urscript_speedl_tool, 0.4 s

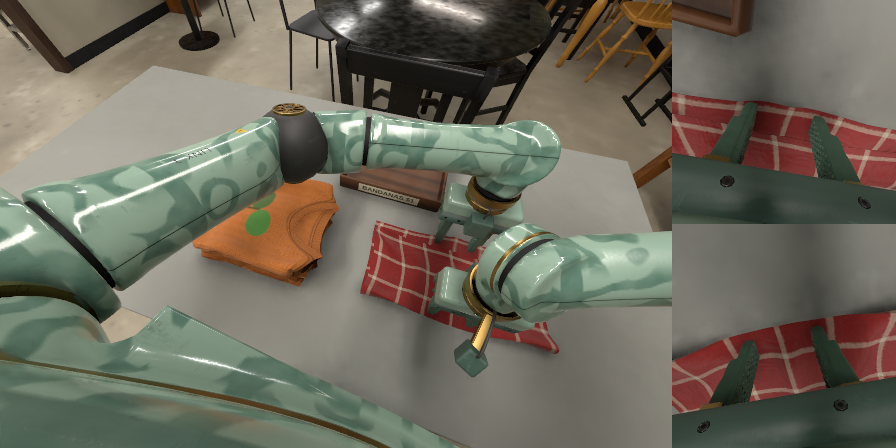R 191 442 107, 2 100 6, -95 0 33, 51. L 231 442 243, -2 100 -5, 95 0 -32, 51. Base. Camera 456, 0 84 54, 100 0 0

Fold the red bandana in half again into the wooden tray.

speedl(in_tool([-0.001, 0.001, 0.000, 0.00, 0.01, 0.00]), a=5) # right
rq_move(159) # right
speedl(in_tool([0.000, 0.000, 0.000, 0.00, 0.00, 0.00]), a=5) # left
rq_move(159) # left
set_base([0.000, 0.000, 0.000])
